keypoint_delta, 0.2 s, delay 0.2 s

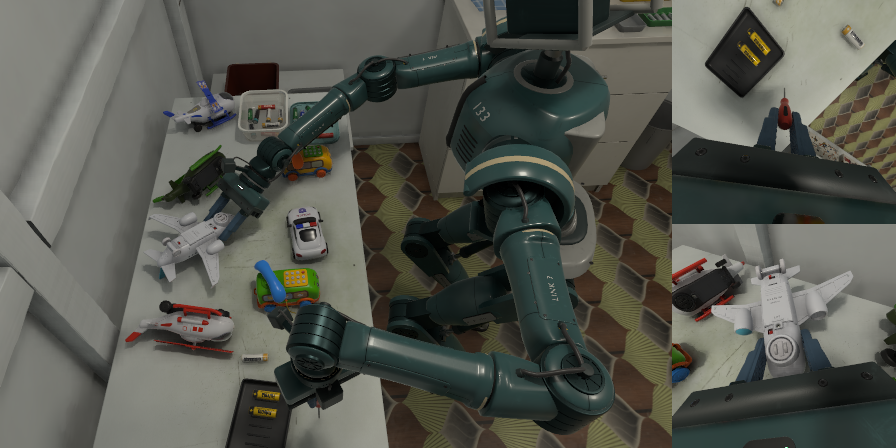R -263 822 634, -62 53 -57, -71 -8 70, 46. L -24 725 236, -1 100 0, 89 1 46, 17. Base. Camera 1614, 0 79 62, 100 0 0

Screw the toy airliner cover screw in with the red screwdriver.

R500500500494499506507500493 L498519503497500499505501503 B500500500
